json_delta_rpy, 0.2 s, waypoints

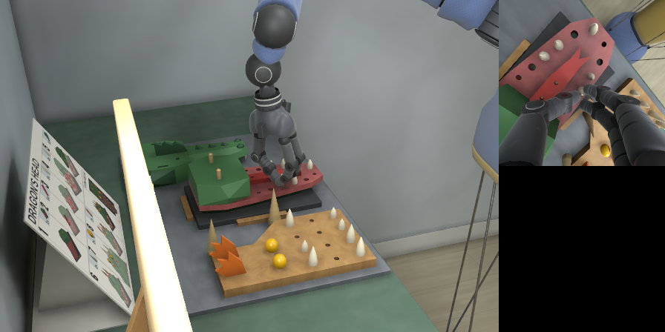R 657 -116 96, -12 3 -99, -75 65 11, 1, tips 0 -14 177, 15 12 178, -15 7 176. Base. Camera 870 1090 809, -10 -87 -49, -99 13 -3

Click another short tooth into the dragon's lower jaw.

{"arm": {"position": {"x": 0.5, "y": -0.3, "z": -2.4}, "rotation": {"roll": 0.0, "pitch": -0.3, "yaw": -0.1}, "grip": 0.00, "thumb": {"thumb_x": 0.0, "thumb_y": 3.4, "thumb_z": -1.1}, "index": {"index_x": 0.0, "index_y": -4.4, "index_z": -1.6}, "middle": {"middle_x": 0.0, "middle_y": 0.3, "middle_z": 0.1}}, "base": {"forward": -0.2, "left": 0.0, "turn_left": 0.0}}
